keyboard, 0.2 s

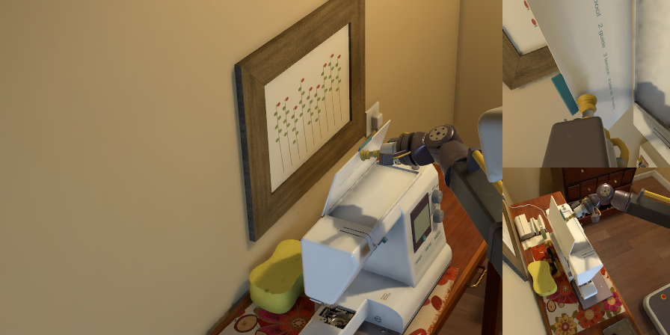R 176 911 1562, -80 34 48, 28 94 -21, 40. Camera 1312, -4 51 86, 100 7 0

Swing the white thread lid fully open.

> a22 r3 w13
